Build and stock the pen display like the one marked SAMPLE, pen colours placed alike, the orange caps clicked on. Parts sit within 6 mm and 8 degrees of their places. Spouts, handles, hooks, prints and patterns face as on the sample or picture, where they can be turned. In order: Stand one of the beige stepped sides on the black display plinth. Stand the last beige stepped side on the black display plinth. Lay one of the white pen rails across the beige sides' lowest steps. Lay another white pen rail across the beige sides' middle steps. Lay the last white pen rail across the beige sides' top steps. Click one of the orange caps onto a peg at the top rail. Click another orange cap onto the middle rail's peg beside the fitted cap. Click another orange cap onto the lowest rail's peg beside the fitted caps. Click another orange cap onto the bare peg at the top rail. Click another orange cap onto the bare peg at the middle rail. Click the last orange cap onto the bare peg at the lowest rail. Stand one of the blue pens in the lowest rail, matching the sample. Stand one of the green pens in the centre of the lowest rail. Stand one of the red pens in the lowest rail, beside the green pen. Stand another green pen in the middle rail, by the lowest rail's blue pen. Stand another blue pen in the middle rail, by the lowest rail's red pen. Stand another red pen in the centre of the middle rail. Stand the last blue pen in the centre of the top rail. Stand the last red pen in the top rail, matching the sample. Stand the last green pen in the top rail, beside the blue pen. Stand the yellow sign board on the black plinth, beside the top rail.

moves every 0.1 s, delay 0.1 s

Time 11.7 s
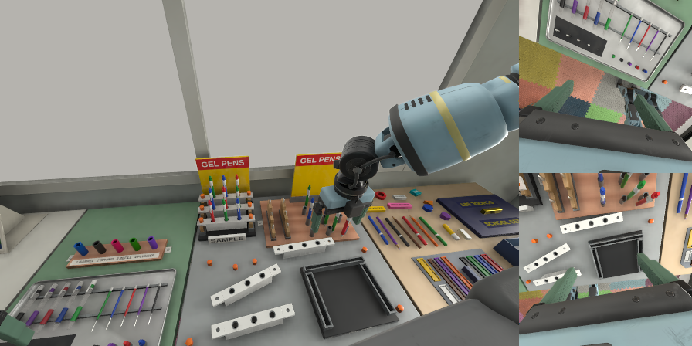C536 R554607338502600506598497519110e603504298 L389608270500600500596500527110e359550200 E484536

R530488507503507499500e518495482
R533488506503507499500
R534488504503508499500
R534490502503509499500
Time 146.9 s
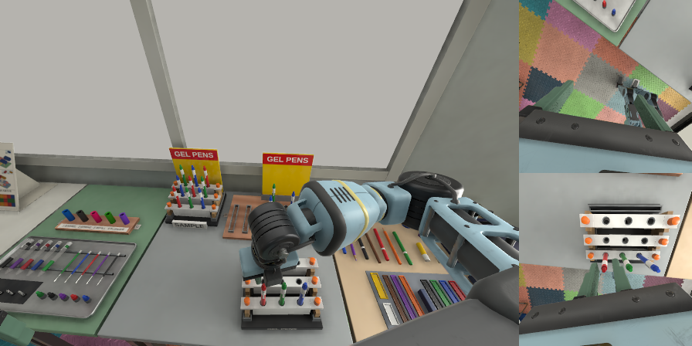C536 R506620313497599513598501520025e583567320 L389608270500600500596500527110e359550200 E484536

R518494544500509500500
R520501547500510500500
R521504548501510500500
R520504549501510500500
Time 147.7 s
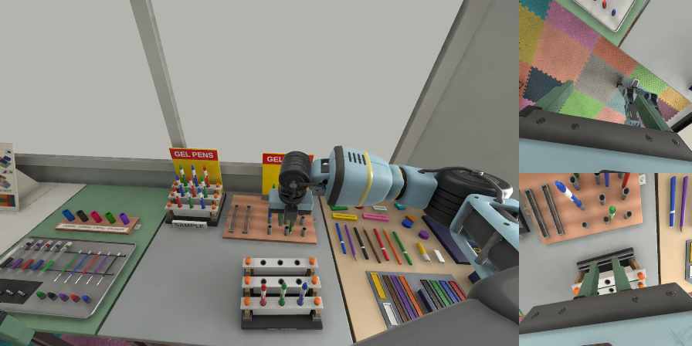C536 R524621354501599514600501490025e594564317 L389608270500600500596500527110e359550200 E484536

R518504543501508500500
R515503536501507500500
R510502525501505499500
R506501514
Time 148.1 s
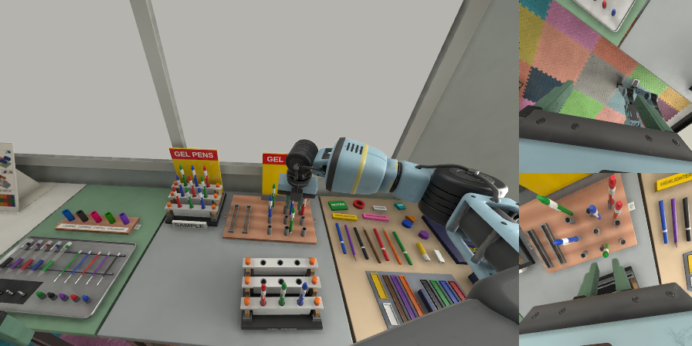C536 R530623370502599514598500480025e592564318 L389608270500600500596500527110e359550199 E484536

R502500506500501500500
hold
hold
hold
hold
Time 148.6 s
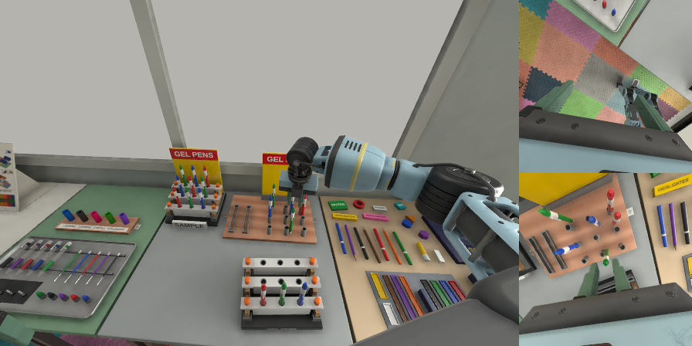C536 R531623372503599514598500479025e592564318 L389608270500600500596500527110e359550200 E484536

R499508499501501500500
R498517498501502500500
R499523498500502500500
R500524500
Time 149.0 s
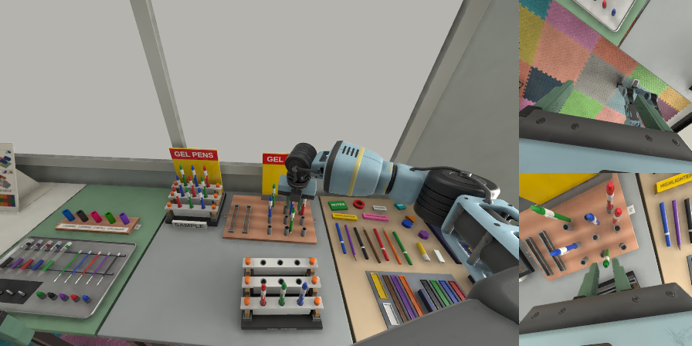C536 R530629371503599515597501477025e591567318 L389608270500600500596500527110e359550200 E484536

R500520501500501500500
R500513500
hold
R500502500
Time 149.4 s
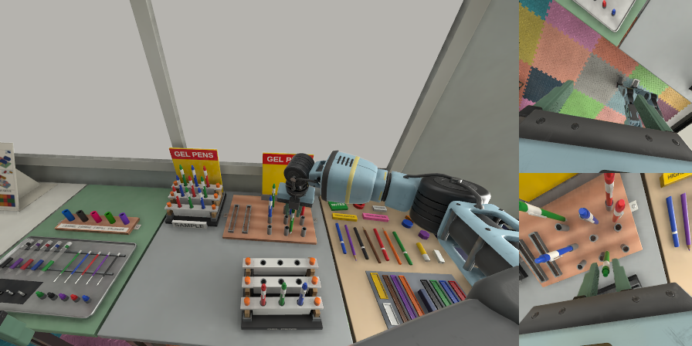C536 R531635371503599515597500476025e590570318 L389608270500600500596500527110e359550200 E484536

R500500500500500500484
hold
R500500500
hold
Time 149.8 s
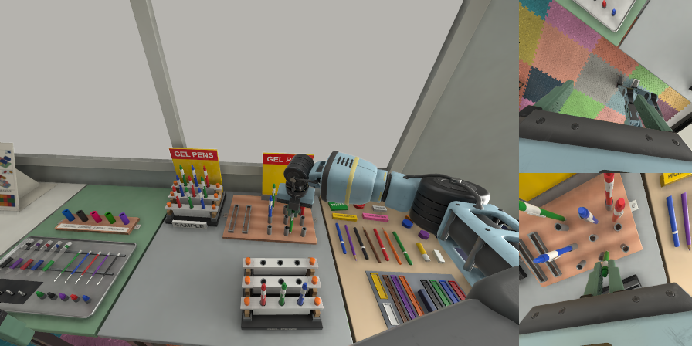C536 R531635371503599515597500476011e590570318 L389608270500600500596500527110e359550200 E484536

hold
R500500500500500500497
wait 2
R500493500
R500485500
R500475500e502485502
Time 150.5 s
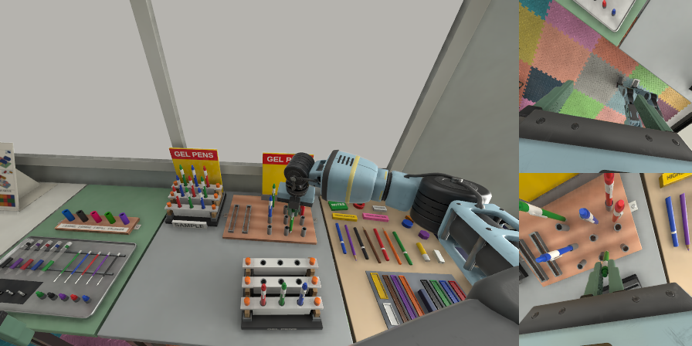C536 R531633371503599515597501476011e590569318 L389608270500600500596500527110e359550199 E484536

R500468498
R500468489500499500500
R499475476499497500500
R498478465499495500500
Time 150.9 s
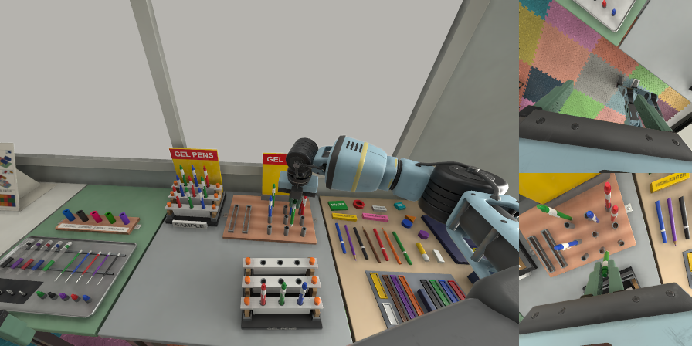C536 R530621368503599515597501477011e593563318 L389608271500600500596500527110e359550200 E484536

R498481455499494500500
R498484451499494500500
R498485450499494500500
R498486450499494499500
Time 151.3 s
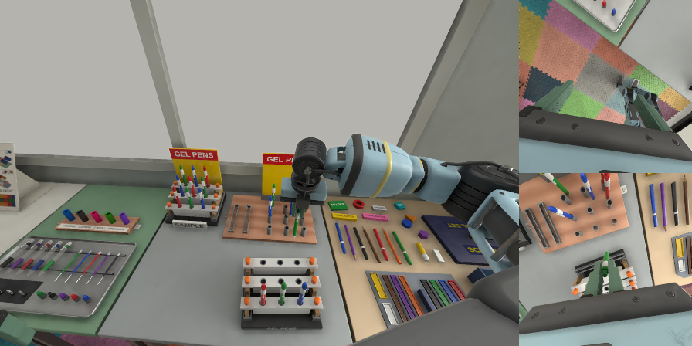C536 R529612348501599514599501486011e600560315 L389608271500600500596500527110e359550200 E484536

R498487450499494499500
R498492452499494500500
R498499456499494500500
R499511467499495500500
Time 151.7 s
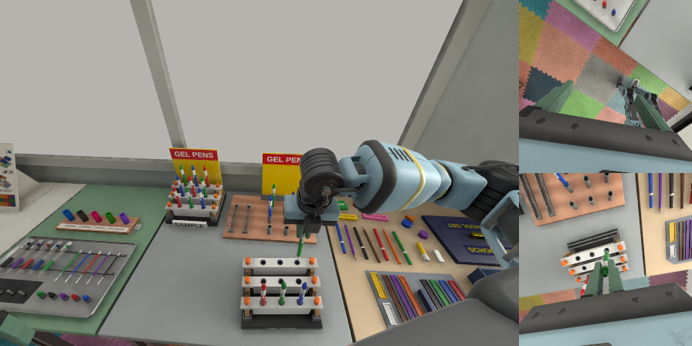C536 R528608325500599514600500497011e605559313 L389608271500600500596500527110e359550200 E484536

R499521479499496500500
R499520489
R499513496499498500500
R500507499499499500500
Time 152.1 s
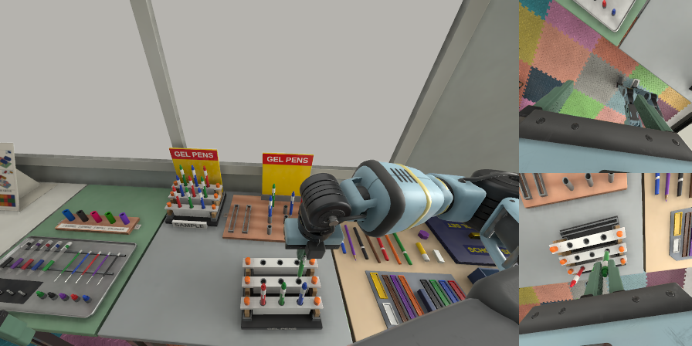C536 R528616319500599513600500501011e605563312 L389608271500600500596500527110e359550200 E484536

hold
hold
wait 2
R501505501500501501500
R501511501500502501500e503501498
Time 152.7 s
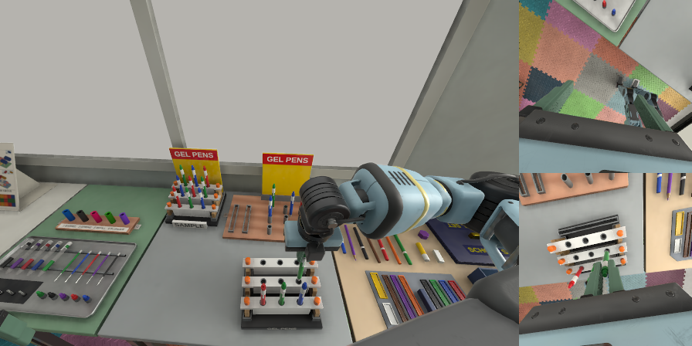C536 R528616319500599513600500501011e605563312 L389608271500600500596500527110e359550200 E484536

R501514500
R500514500
R500515499
R500515499
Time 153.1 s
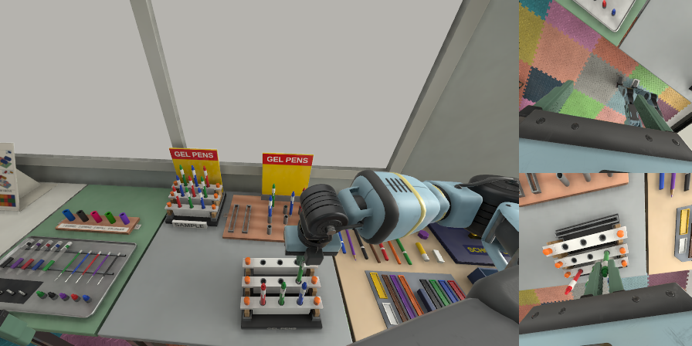C536 R529623319499599513600501499011e606566311 L389608271500600500596500527110e359550200 E484536

R500512500
R500509500
R500505500
R500502500
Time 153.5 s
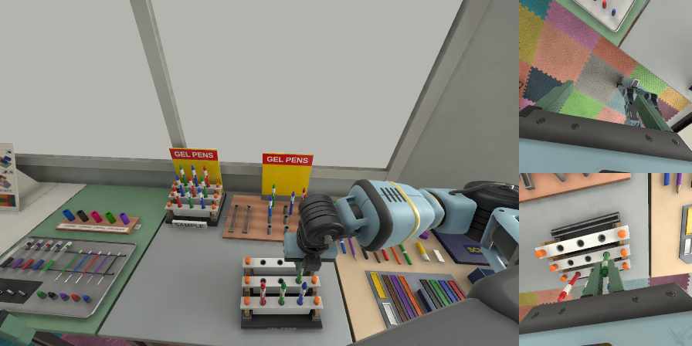C536 R529627319499599513600501499011e606568311 L389608271500600500596500527110e359550200 E484536

hold
hold
hold
R500501500500500500511
hold
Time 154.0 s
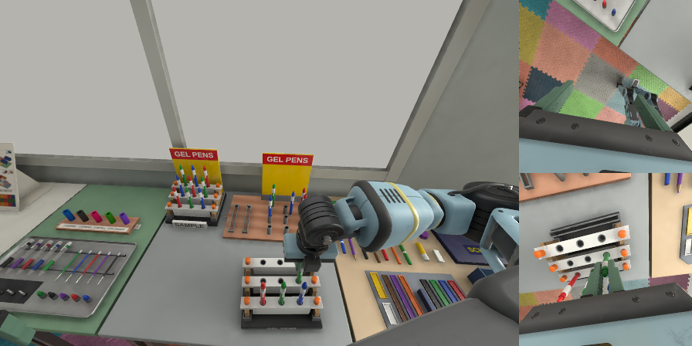C536 R529628319500599513600500499013e606568311 L389608271500600500596500527110e359550200 E484536

hold
hold
hold
hold
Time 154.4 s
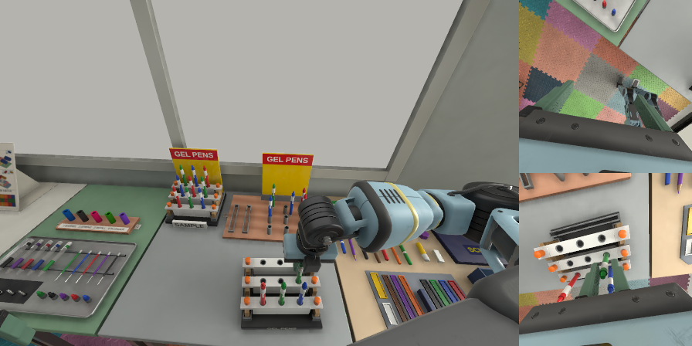C536 R529628319500599513600500499022e606568311 L389608271500600500596500527110e359550200 E484536

R500494500
R500487501500500500503
R498483508
R495484517501500500500
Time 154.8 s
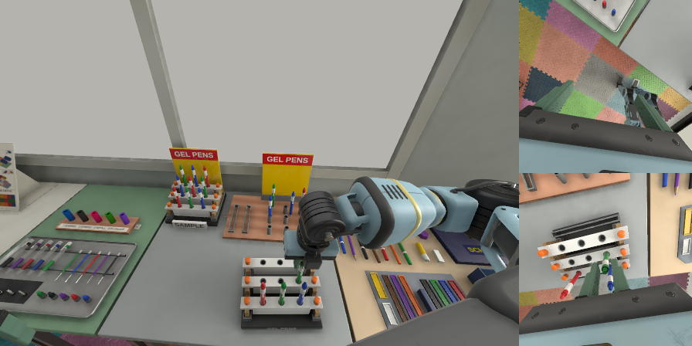C536 R528623320499599513600501499022e606566311 L389608271500600500596500527110e359550200 E484536

R492490530502501500500
R490495541503501500500
R488499547503501500500
R487502549504501500500
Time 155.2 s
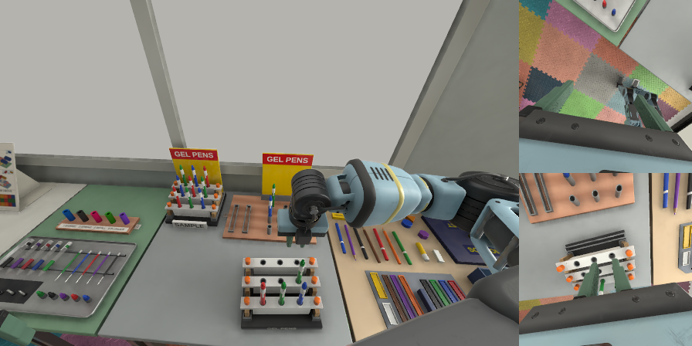C536 R524620337500599516600501498025e600564315 L389608271500600500596500527110e359550200 E484536

R487503550504502500500
R487503550504502500500
R487502550504501500500
R487502549505501500500
